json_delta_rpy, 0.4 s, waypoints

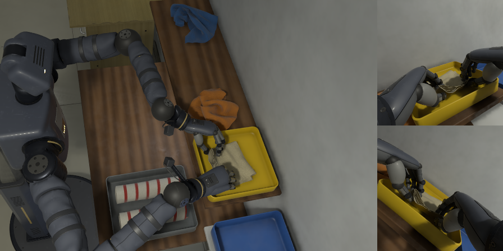R 595 -344 1270, 45 20 -87, 85 19 49, 8, tips 15 35 124, 21 59 126, 4 58 125, -13 58 122, -28 59 109. L 596 -252 1274, 31 -55 -78, -90 9 -43, 9, tips 15 -34 125, 21 -59 126, 4 -59 126, -13 -59 121, -27 -61 109. Base. Camera 227 -818 2424, 23 50 -84, 96 -23 12

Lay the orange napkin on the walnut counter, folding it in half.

{"right": {"position": {"x": 2.5, "y": 0.4, "z": 2.2}, "grip": 0.16, "thumb": {"thumb_x": -0.1, "thumb_y": -4.2, "thumb_z": 0.2}, "index": {"index_x": 0.0, "index_y": 4.1, "index_z": -0.3}, "middle": {"middle_x": 0.0, "middle_y": 4.5, "middle_z": 0.0}, "ring": {"ring_x": 0.0, "ring_y": 4.6, "ring_z": 0.0}, "little": {"little_x": -0.2, "little_y": 6.7, "little_z": 0.0}}, "left": {"position": {"x": 1.8, "y": 0.3, "z": 2.2}, "grip": 0.17, "thumb": {"thumb_x": 0.3, "thumb_y": 4.4, "thumb_z": -0.3}, "index": {"index_x": -0.3, "index_y": -4.3, "index_z": -0.3}, "middle": {"middle_x": 0.0, "middle_y": -4.9, "middle_z": -0.1}, "ring": {"ring_x": 0.0, "ring_y": -4.6, "ring_z": 0.0}, "little": {"little_x": -0.2, "little_y": -4.8, "little_z": 0.0}}, "base": {"forward": 0.6, "left": 0.0, "turn_left": 0.0}}
